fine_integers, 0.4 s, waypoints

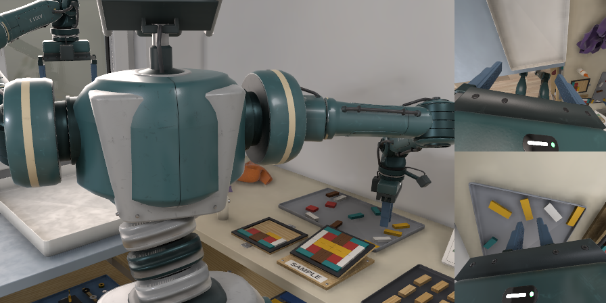R 217 -630 43, 1 1 -100, -71 71 0, 28. L 527 148 376, 0 0 -100, 0 -100 0, 110. Base. Camera -805 153 611, 91 -30 -30, -31 -95 1
21712,-63020,4285,-11955,28974,67,2770,52658,14750,37570,31414,17,21,11000,0,0,0

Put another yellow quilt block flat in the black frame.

20297,-64768,3594,-12273,28885,15,2769,52669,14759,37551,31417,17,21,11000,-19,6,-2
